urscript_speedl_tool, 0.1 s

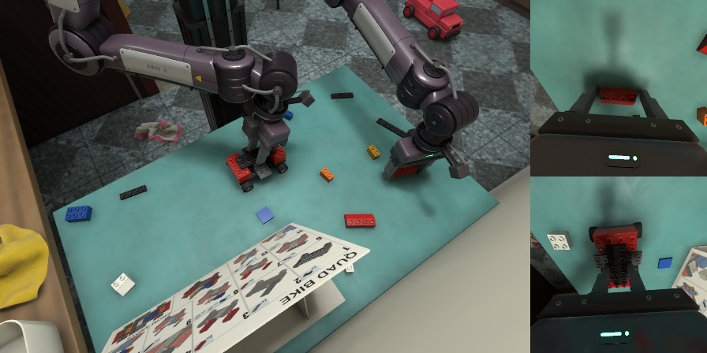R -33 572 371, -23 97 -13, 51 0 -86, 31. L 322 627 349, 0 100 0, -97 0 -23, 80. Base. Camera 644, -2 88 47, 100 2 0

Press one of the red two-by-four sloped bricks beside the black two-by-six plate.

speedl(in_tool([0.000, 0.000, 0.000, 0.00, 0.00, 0.00]), a=5) # right
rq_move(209) # right
speedl(in_tool([0.000, 0.000, 0.000, 0.00, 0.00, 0.00]), a=5) # left
rq_move(135) # left
set_base([0.000, 0.000, 0.00])
